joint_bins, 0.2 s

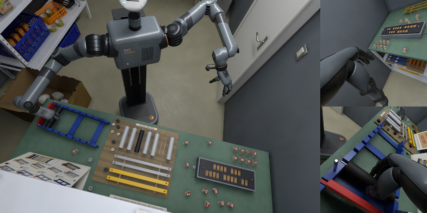R joints -34 50 35 81 90 -86 -97, 184 -639 51, -8 -8 -99, 57 82 -11, 26, tips 18 25 124, 25 68 125, 6 67 124, -14 43 56. L joints 89 138 -98 128 -101 51 -139, 399 442 324, 0 0 -100, -90 -43 0, 96, tips 17 13 122, 29 -106 123, 6 -107 125, -18 -107 121. Torso joints 799. Base. Camera 788 -160 1178, -38 21 -90, 31 95 9

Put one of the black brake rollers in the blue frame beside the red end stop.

128 128 128 128 128 128 128 66 127 118 130 129 134 130 128 133 130 128 128 128 128 128 128 128 128 128 128 255 128 128 128 128 128 128 128 128 128 128 128 128 128 128 128 128
